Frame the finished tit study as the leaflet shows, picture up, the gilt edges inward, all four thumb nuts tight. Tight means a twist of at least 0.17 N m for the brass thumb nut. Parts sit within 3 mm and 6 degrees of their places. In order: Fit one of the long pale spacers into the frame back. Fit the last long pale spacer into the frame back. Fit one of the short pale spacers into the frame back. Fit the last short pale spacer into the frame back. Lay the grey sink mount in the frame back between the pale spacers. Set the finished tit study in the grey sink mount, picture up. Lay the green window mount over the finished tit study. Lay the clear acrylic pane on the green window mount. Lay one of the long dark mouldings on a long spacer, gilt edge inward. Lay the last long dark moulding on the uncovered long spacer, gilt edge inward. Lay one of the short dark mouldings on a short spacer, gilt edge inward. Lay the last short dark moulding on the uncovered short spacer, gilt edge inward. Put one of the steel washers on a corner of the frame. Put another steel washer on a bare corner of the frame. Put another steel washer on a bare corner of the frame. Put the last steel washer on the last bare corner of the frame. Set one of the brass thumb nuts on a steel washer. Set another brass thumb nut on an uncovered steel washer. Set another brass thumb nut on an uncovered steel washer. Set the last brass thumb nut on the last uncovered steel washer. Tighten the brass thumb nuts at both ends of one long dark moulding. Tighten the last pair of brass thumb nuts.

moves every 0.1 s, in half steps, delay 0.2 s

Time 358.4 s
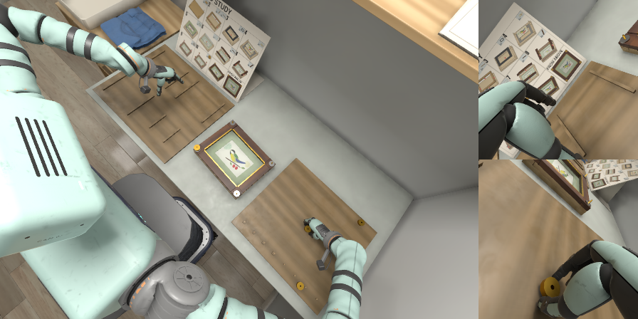C569 R583713260500600500461500592012t512522605i512557606m506536563e551633194 L451678383500600500420500440060t513510603i513411604m505464562e362609370

Rt501503499i501496499
Rt501507498i501492498m500500498
Rt501510497i502488497m500500497
Ri502489497
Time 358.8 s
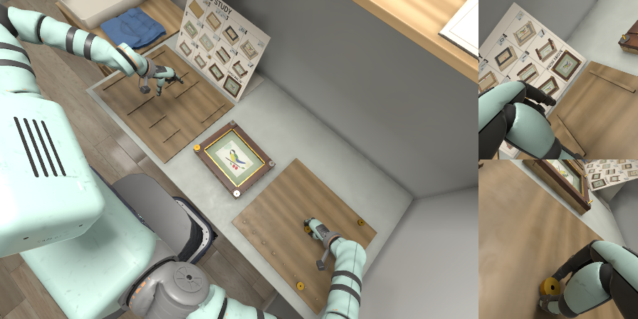C569 R583713260500600500461500592010t512523605i513555606m506536562e551633194 L451678383500600500420500440060t513510603i513411604m505464562e362609370

R497496501t501511497i502488497m500500497
Rm500500497
hold
Rm500500497
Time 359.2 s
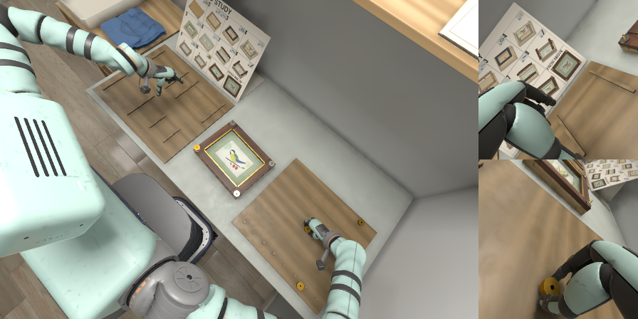C569 R583713260500600500461500592009t512524604i513554606m506536558e551633194 L451678383500600500420500440060t513510603i513411604m505464562e362609370

hold
R498490499
R498478499m500500498
R498458499
R497436501
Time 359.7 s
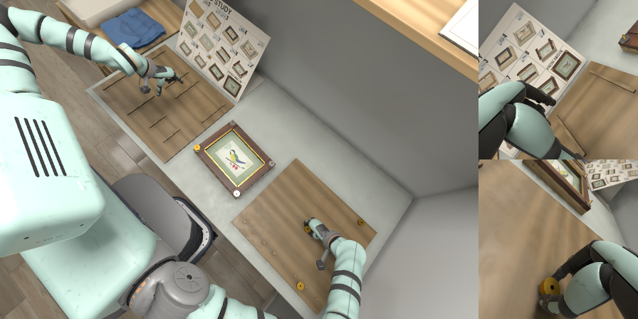C569 R583712260500600500461500592009t512524604i513554606m506536555e551632193 L451678383500600500420500440060t513510603i513411604m505464562e362609370

R491428511m500501499
R476436529
R460456553500502500500
R450480572
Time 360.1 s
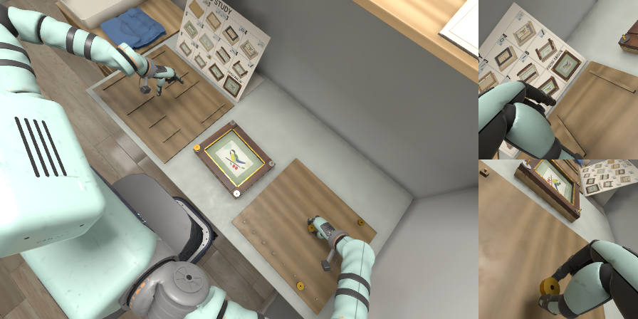C569 R581698263501600500461500592010t512524604i513554606m506537553e551625191 L451678383500600500420500439060t513510603i513411604m505464562e362609370

R440494583501502503500e517506540
R439496585502502501500e518508545
R439494585500502500500
R438496586500504500500
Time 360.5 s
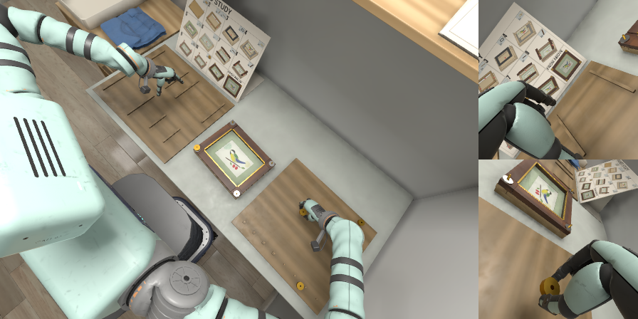C569 R569696281500600499463501593010t512524604i513554606m506537553e554625198 L451678383500600500420500439060t513510603i513411604m505464562e362609370

R439496585
R438496583503502499500
R438496583503502499500
R439496585500504500500
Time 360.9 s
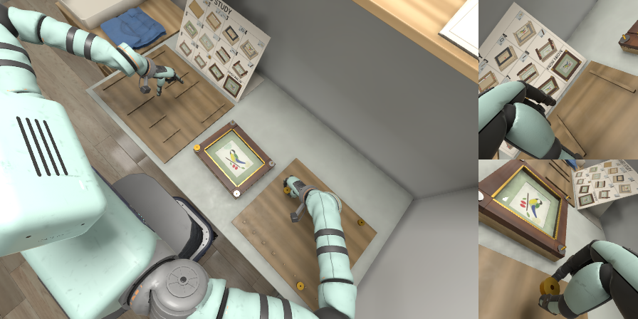C569 R558696297500600499465501594010t512524604i513554606m506537553e557628211 L451678383500600500420500439060t513510603i513411604m505464562e362609370

R439496585e504506584
R439496585
R439496585503502499500
R440496583503504499500t502511497m500500499
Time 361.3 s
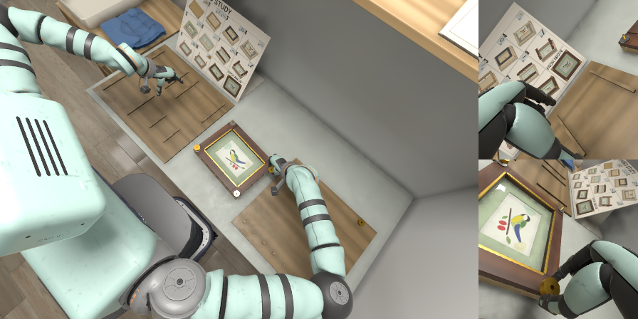C569 R543696319500600499466501594010t512524604i513554606m506537553e558630228 L451678383500600500420500439060t513510603i513411604m505464562e362609370

R439496582
R440498583501504498500
R439496585
R439496585
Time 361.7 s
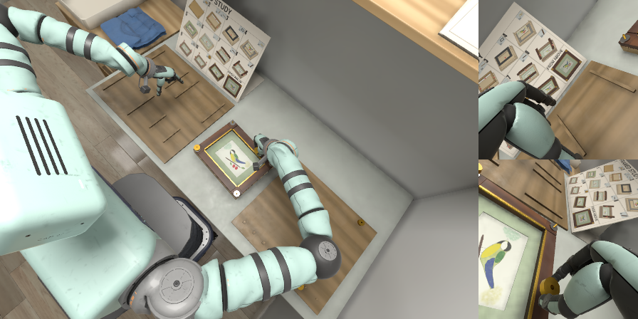C569 R530696338500600499469501595010t513524604i513554606m506537553e554633248 L451678383500600500420500439060t513510603i513411604m505464562e362609370

R440496583502504501500
R440496583e447504585
R447506573
R460524557501502498500
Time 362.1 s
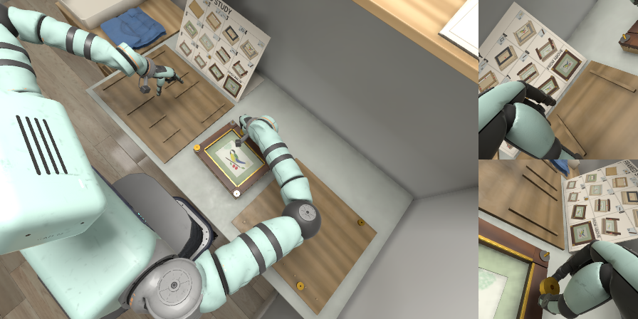C569 R516696357500600499471501596010t513524604i513554606m506537552e544634267 L451678383500600500420500439060t513510603i513411604m505464562e362609370

R475528534
R491514511503502499500
hold
R502496497
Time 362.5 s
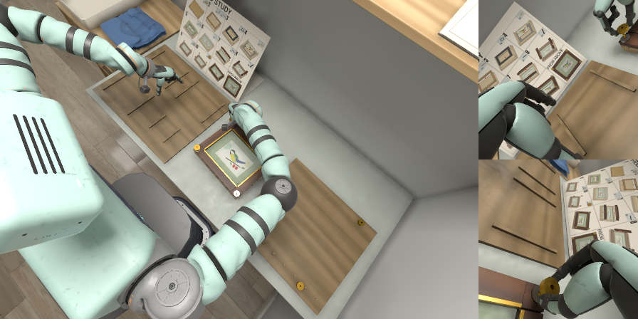C569 R510700366500600499471501596010t513524604i513554606m506537552e536638275 L451679383500600500420500439060t513510603i513411604m505464562e362609370

hold
hold
hold
hold
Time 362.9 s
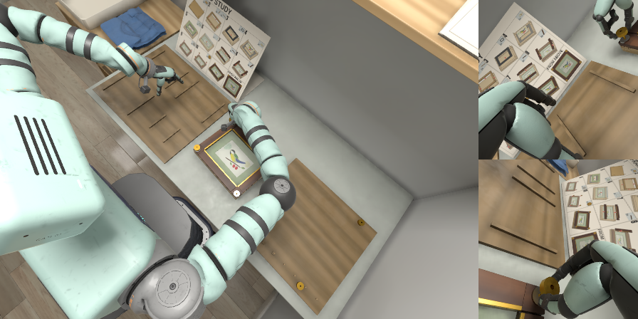C569 R510700366500600500472500596010t513524604i513554606m506537552e536638275 L451678383500600500420500440060t513510603i513411604m505464562e362609370

R503496495
hold
R501496496
hold
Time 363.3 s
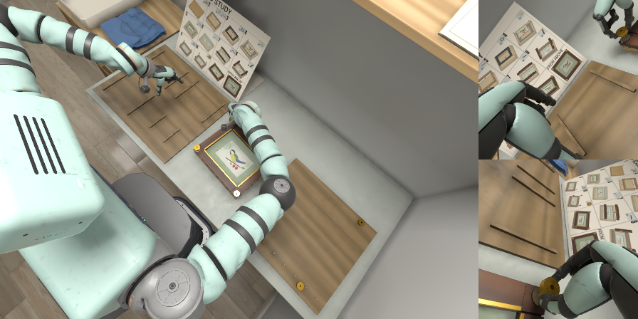C569 R511700366500600500472500596010t513524604i513554606m506537552e536638275 L451678383500600500420500439060t513510603i513411604m505464562e362609370

hold
R501498498
R503502499
hold
hold
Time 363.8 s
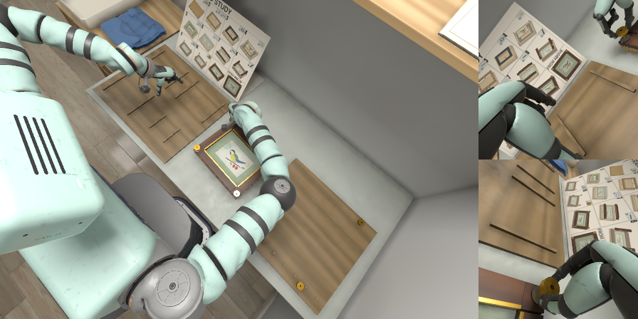C569 R511701366500600500472500596010t513524604i513554606m506537552e536638275 L451678383500600500420500440060t513510603i513411604m505464562e362609370

R501498496
R501500496
R499502497
R499504497
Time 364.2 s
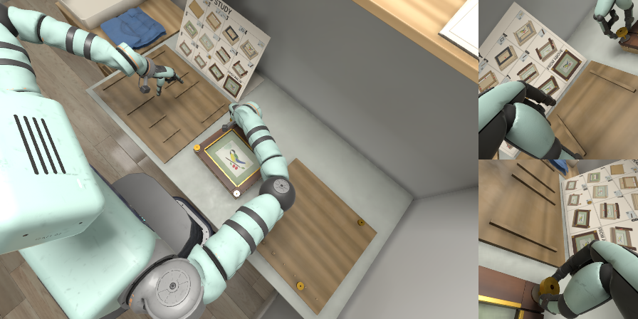C569 R511702366500600500472500596010t513524604i513554606m506537552e536639275 L451678383500600500420500440060t513510603i513411604m505464562e362609370

hold
hold
hold
R499498497
